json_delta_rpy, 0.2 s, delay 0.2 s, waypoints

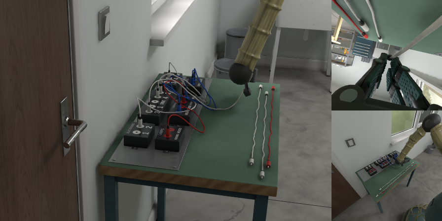R 609 -443 86, -26 -90 -35, 96 -29 4, 11. Camera 845 1581 802, 5 -91 -40, -100 -6 2

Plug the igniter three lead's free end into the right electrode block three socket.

{"arm": {"position": {"x": 68.1, "y": 1.5, "z": 84.6}, "rotation": {"roll": 11.5, "pitch": -13.1, "yaw": -13.1}, "grip": 0.00}}
